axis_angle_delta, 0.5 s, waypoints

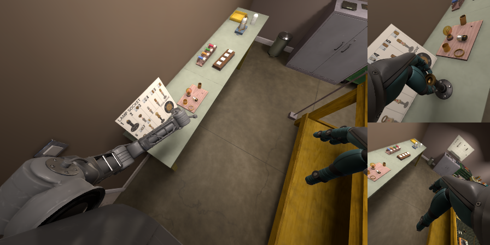R 421 -185 1467, 0 0 -100, 100 0 0, 96, tips 15 -12 123, 21 106 124, 4 106 125, -13 107 122. L 514 288 978, -1 -1 -100, -55 -83 1, 35, tips 15 -23 125, 24 -73 126, 6 -74 125, -10 -40 66. Base. Camera 210 35 1747, 35 24 -91, 57 -82 0

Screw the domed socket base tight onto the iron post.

right position: 0.0 0.0 0.0
left position: -0.1 0.0 -0.1; rotation: -0.01 -0.01 -1.00 55.3; gripper: 1.8; thumb: 0.1 -1.9 -0.5; index: -0.1 1.0 -0.2; middle: 0.0 1.2 -0.4; ring: 0.0 0.0 -0.4
base: 0.0 0.0 0.0
